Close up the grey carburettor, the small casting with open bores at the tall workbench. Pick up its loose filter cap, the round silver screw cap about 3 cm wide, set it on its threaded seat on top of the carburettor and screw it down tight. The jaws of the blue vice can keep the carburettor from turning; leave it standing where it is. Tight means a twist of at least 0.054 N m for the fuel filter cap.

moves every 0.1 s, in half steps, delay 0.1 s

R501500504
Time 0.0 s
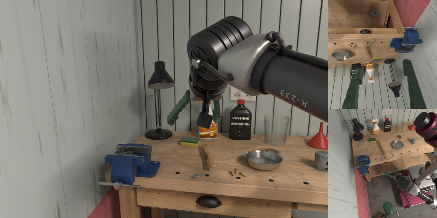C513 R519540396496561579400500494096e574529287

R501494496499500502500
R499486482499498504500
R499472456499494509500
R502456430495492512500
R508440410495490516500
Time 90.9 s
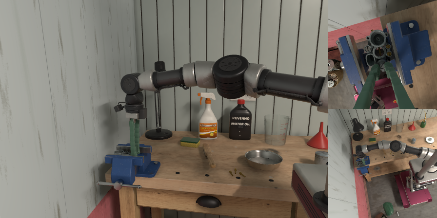C513 R472591469496600503532499595011e550517428

hold
hold
R505520494
R504512493
R504502493
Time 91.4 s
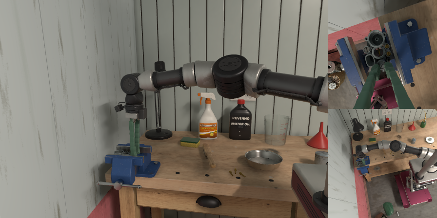C513 R472591469496600502534499594011e550516429

R504494493
R504492493
hold
hold
hold
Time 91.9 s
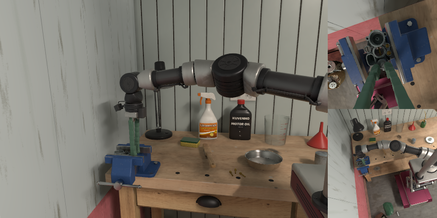C513 R472590468497600502534499594011e550516428

hold
hold
R504498499502460499500
R502496501502420499500
R502498499502406499500
R503498497504404499500e495532506
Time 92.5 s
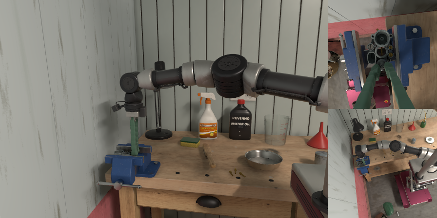C513 R472590469497600502506498600011e550516428

R503498497504404499500
R504502499504404499500
R501498498504404499500
R501500496504408499500
R503502495504442499500
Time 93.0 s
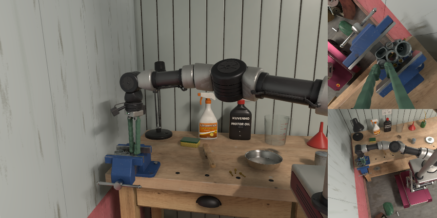C513 R471590470497600502425496566011e549519427

R505504494
R505502494500498500500
hold
hold
hold
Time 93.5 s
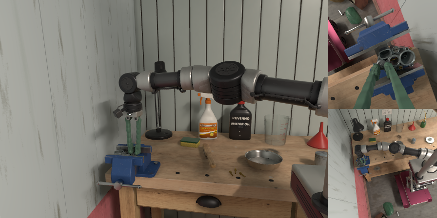C513 R471591470497600502411496545011e548521426

hold
R506500494
R506502494
R506508494
R506516494
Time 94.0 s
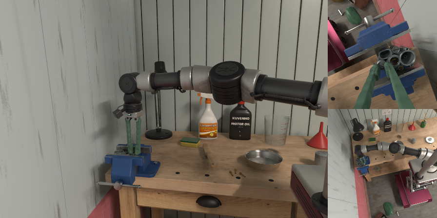C513 R471591470497600502411496545011e548521426

R506524494
R506528494
hold
hold
R506528494500540500500
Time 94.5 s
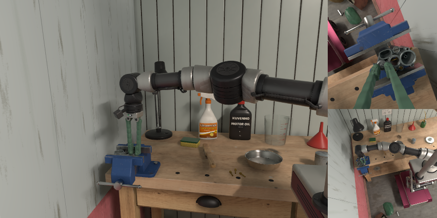C513 R471591470496600502411496545010e548521427

R508528491498580501500
R507530489496596499500
R505530488496596499500
R503528489498596499500e505528509
R502528487498598501500e502528514
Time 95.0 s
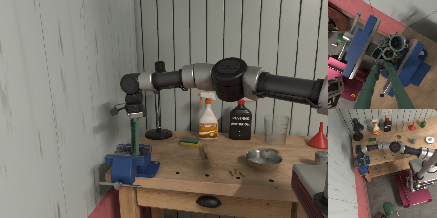C513 R472591470497600503465496594010e549519428

R500528487496598501500e502524508
R501528489496594501500
R500528492498560499500
R500528494
hold
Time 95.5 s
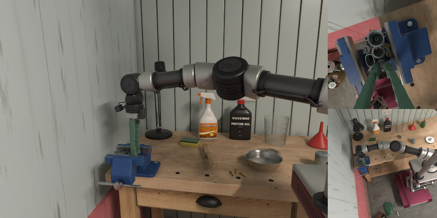C513 R472591469497600502534499594011e550518428

hold
R502520493
R504512493
R504502493
R504494493
R504492493
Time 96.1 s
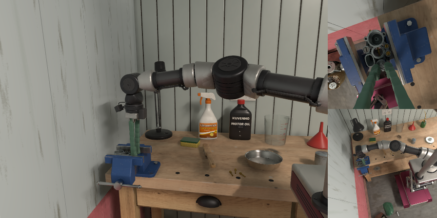C513 R472591469497600502535499594011e550517429

hold
hold
hold
R503498497502460499500
R502496499502420499500
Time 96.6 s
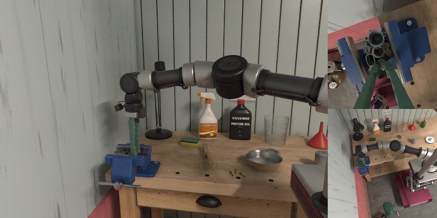C513 R472590469497600502531499595011e550517429

R502498499502406499500
R501500498504402499500
R503500497504404499500
R503498497504404499500
R503500497504404499500
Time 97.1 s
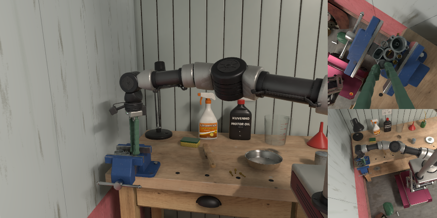C513 R471590470497600502438496578011e549518428

R501500498504410499500
R503502495502444499500
R504504493
R505502494500496500500
hold
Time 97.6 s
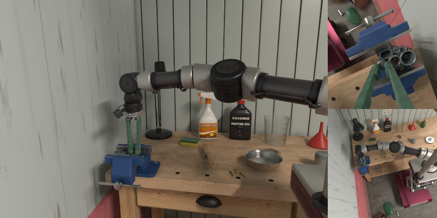C513 R471591470497600502411496545011e548520427

hold
hold
hold
hold
R506500494
hold
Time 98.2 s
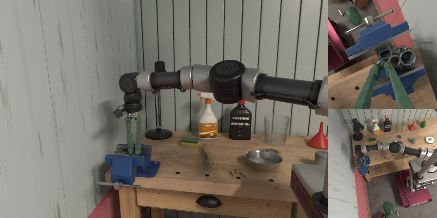C513 R471591470497600502411496545011e548520427

hold
R505500494
hold
hold
R506506494
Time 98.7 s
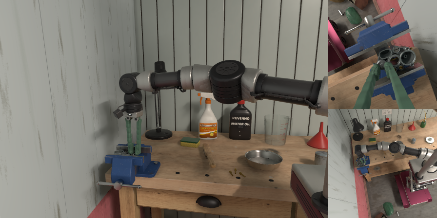C513 R471591470497600502411496545011e548520426

R506512494
R506520494
R506528494
R506530494
R506530494499506498500
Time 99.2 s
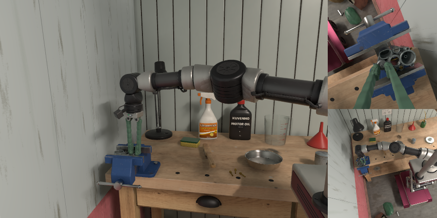C513 R471591470496600502411495545011e548520427

R506530494499540498500
R508530491498578499500e510526514
R507530489498596501500e508524520
R505530490498596501500
R505530488496596499500
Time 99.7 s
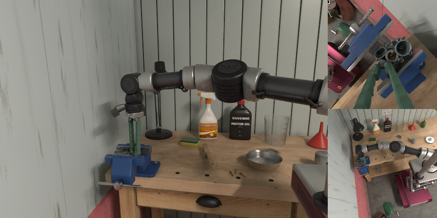C513 R472591470496600503442496581010e550520428

R503530489496598499500
R501530489496600499500
R501530491498592499500
R502530493499558498500
hold
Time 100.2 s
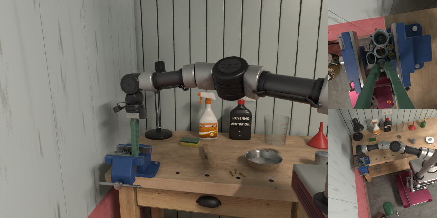C513 R472591469496600502526499597010e550518428

hold
hold
R503520495
R505512494
R505502494
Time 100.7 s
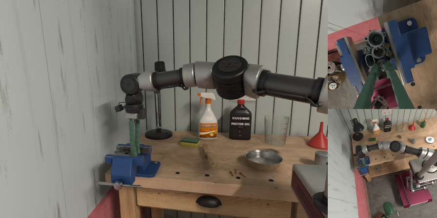C513 R472591469497600502535499594010e550517428

R506494494500502500500
hold
R505494494500500500500
hold
hold
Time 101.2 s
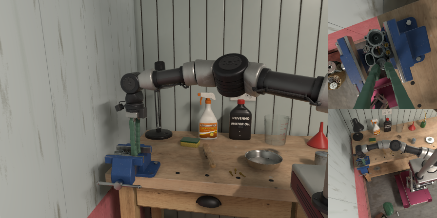C513 R472591468497600502535499594011e551516429

R503498497502460499500
R502496501504418499500
R502498499504404499500
R501500498504404499500
R504498499504404499500
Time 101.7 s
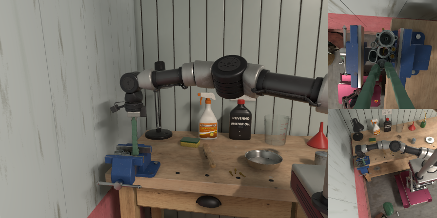C513 R472590469497600502488497599011e550517428

R502498499504402499500
R501500498504402499500
R501500496502410499500
R503502495502444499500
R505506494502480499500
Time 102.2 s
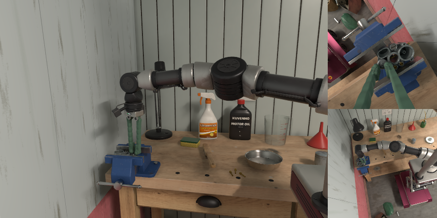C513 R471590470496600502415496553011e549518428

R505504494
R505502494500500500500
hold
hold
R505506494
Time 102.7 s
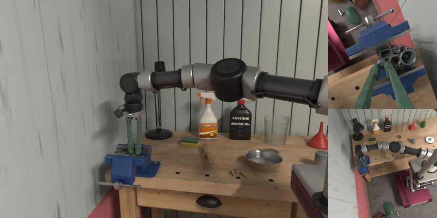C513 R471591470497600502411496545011e549519427

R505514494
R505522494
R503532495e495546506
R503532495e497544505
R505532494499506498500
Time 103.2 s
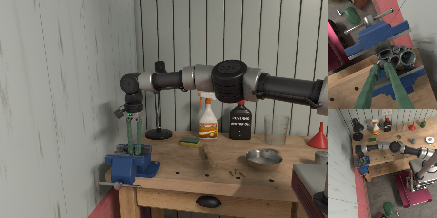C513 R471591470495600503411495545010e549521428

R506532494499540498500
R508530491498578499500
R508530491496594499500
R505530490496598499500
R505530490496600499500
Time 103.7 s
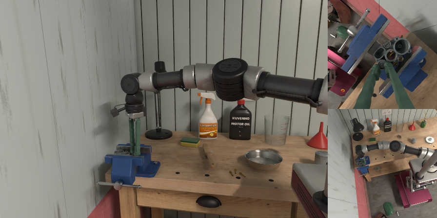C513 R472591470496600503448496585010e550519429

R503530491496600499500
R503530491496600499500
R501530491498592499500e502530506
R502530493499558498500e502536508
Re501532504
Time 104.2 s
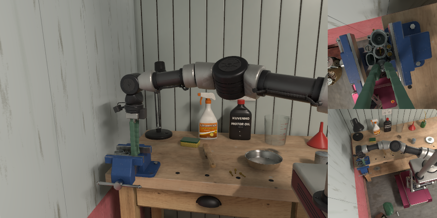C513 R472592469496600502531499595010e550518429

hold
R503530497499502498500
hold
hold
R505520494
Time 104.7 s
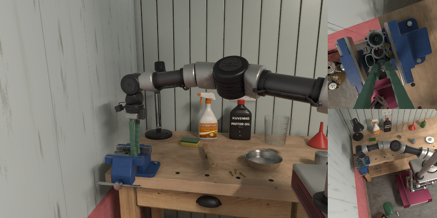C513 R472592469496600502534499594010e550517429

R505512494
R505504494
R506496494
R506494494
hold
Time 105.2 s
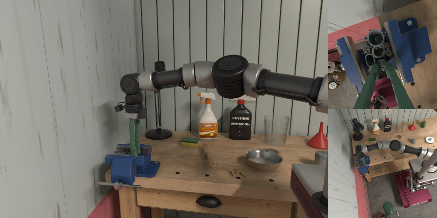C513 R472591468497600502535499594011e551516429

hold
hold
hold
hold
R501498498502460499500
R502496499502420499500
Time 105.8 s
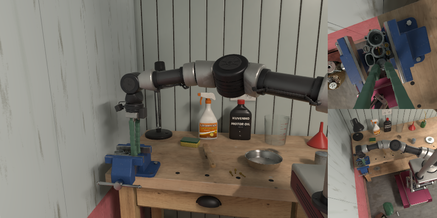C513 R472591469497600502524498597011e551516429

R502498499502404499500
R502498499504404499500
R502500499504404499500
R503500497504402499500
R503500497504404499500
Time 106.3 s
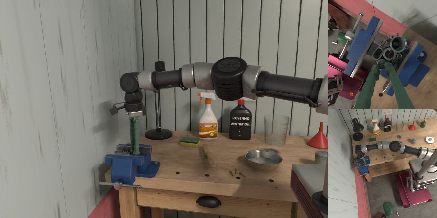C513 R472590470497600502445497584011e550518428

R501498498504410499500
R503502495502442499500
R502504493502480499500
R505502494
hold
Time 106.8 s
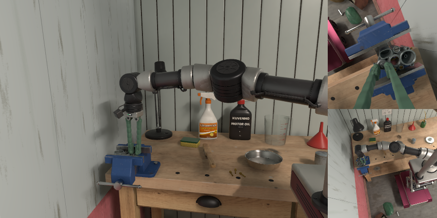C513 R471591470497600502410496544011e549519427

hold
R506506494
R506512494
R505520494
R505530494
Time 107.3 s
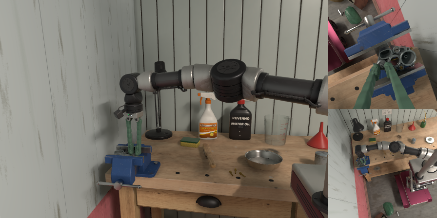C513 R471591470496600503411496545011e549519428

hold
R505530494499506498500
R506530494498540499500
R508530491498578501500e508528519
R507530489498594501500e508526520
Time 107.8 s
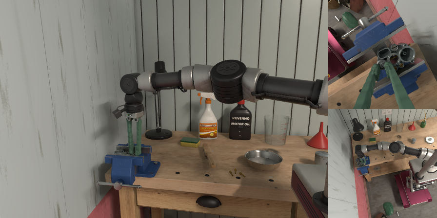C513 R471591470496600502422496562011e548520427

R505530488496598501500e504524513
R503530489496600499500e502522506
R501530489498598499500
R501530489498598499500
R500530492498594501500
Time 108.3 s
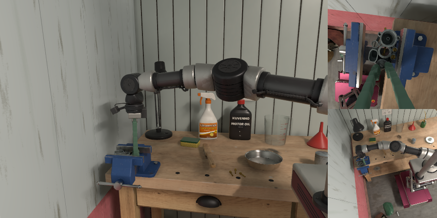C513 R472592469497600502501498600011e550519428

R500530494498558501500
hold
R501530498499504498500
hold
hold
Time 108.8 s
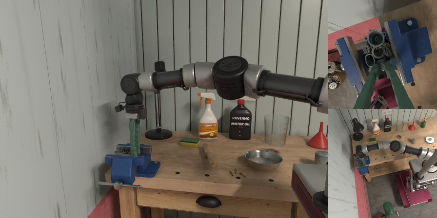C513 R472592469497600502535499594011e550518429

R503522495
R505512494
R505504494
R506496494
R506494494
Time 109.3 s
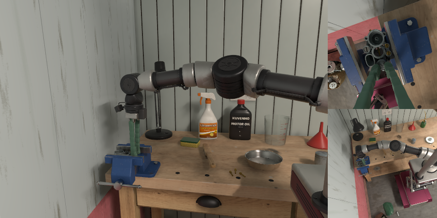C513 R472591468497600502535499594011e551517429

hold
hold
hold
R501496498502462499500
R500496500504424499500
R502498499504410499500
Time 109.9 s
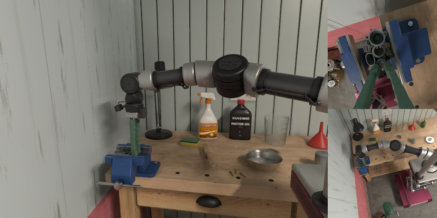C513 R472591469497600502524499597011e551516429

R504498499502408499500
R504498499502408499500
R501500498504406499500
R501500496504408499500
R501500496504416499500
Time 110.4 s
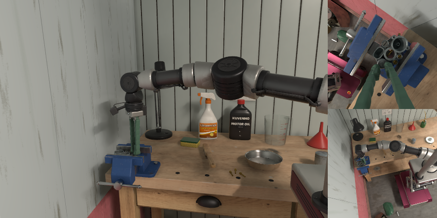C513 R472590470497600502441496581011e550518428

R503502497502448499500
R505504494500480500500
R505504494
hold
hold
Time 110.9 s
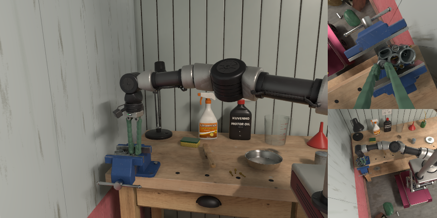C513 R471591470497600502414496551011e549519428

R505506494
R505514494
R505522494
R505530494
R505532494
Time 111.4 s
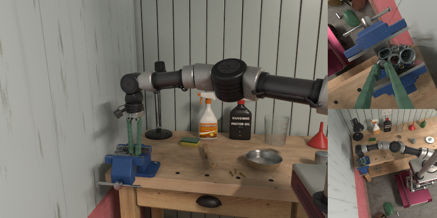C513 R471591470496600502414495551010e549519428

R505532494499506498500
R505530494499538498500e500536508
R506530492498572499500
R506530492498588499500
R505530488498588499500
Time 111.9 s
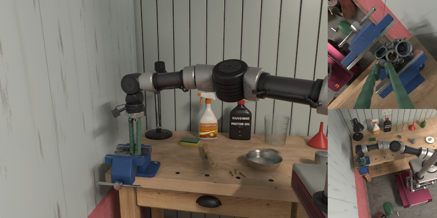C513 R472592470496600502444496583011e550519429

R502530487498590501500
R501530489496592501500
R501530489496592499500
R500530492498584499500
R500530494499552498500
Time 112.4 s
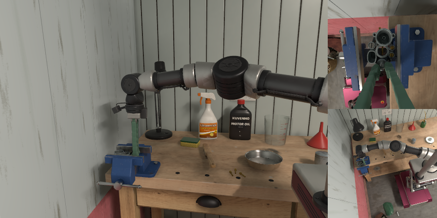C513 R472592469497600502515499599011e550518429

R501530496500520500500
hold
R501530498499502498500
hold
hold
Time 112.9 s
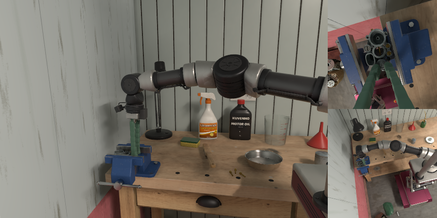C513 R472592469496600502530499595011e550517429

R503520495
R505512494e506524513
R505502494
R505494494
R505494494
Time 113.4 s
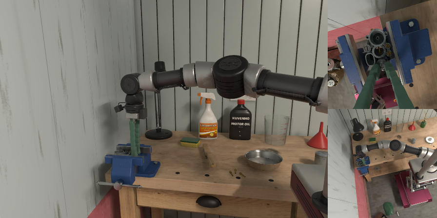C513 R472591469497600502530499595011e551517430

hold
hold
R503498495
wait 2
R503498497502462499500
R502496499504426499500
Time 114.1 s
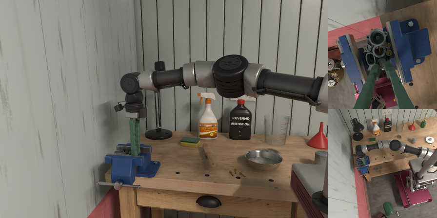C513 R472591468497600502527499596011e551516429

R500498500504414499500
R502500499502412499500
R502500499502410499500
R504498499504410499500
R503498495504412499500
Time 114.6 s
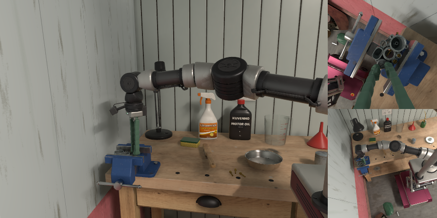C513 R472590470497600502447497585011e550518428

R501500496504418499500
R501504498502448499500
R503504495500480500500
hold
R506500494
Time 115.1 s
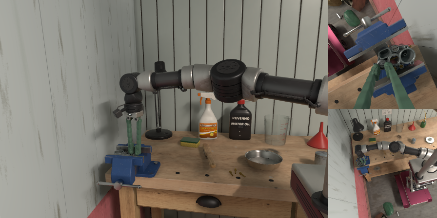C513 R471591470497600502414496551011e549519428

hold
hold
R505506494
R505512494
R505522494
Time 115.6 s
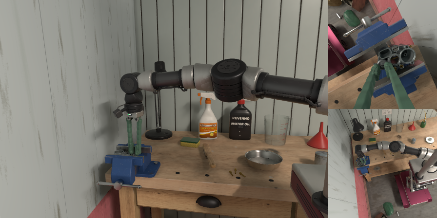C513 R471591470496600502414496551011e549519428

R505530494
R505532494
R505532494499506498500
R506532494499538496500
R506532492497572497500e501536502
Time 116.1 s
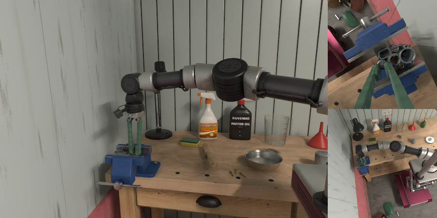C513 R471591470495600502417495555010e550519429

R506532492498586499500e503530510
R508532491496590499500e503526510
R506530492496590499500e500528506
R505530490498590499500
R505530490498590499500
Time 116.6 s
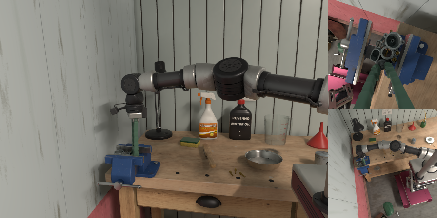C513 R472592469496600502482497598010e550518429

R504530493496584499500
R504530493498552499500
R505530494499520496500
hold
R503530495499502498500
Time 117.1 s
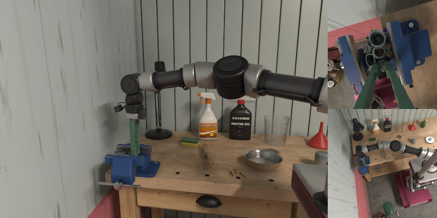C513 R472592469496600502530499595011e550517428

hold
hold
R505520494
R505512494
R506502494
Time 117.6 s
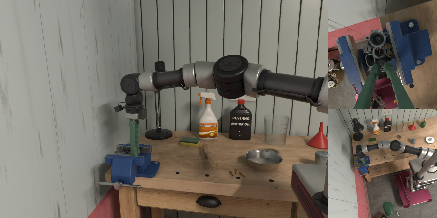C513 R472592469496600502530499595011e551517429

R506496494
R505494494
hold
hold
hold
R503498497502462499500
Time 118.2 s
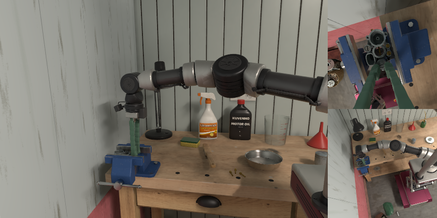C513 R472591469497600502530499595011e551516429

R502496499502426499500
R502498499502414499500
R504500499504412499500
R503498497504412499500
R501498498504410499500
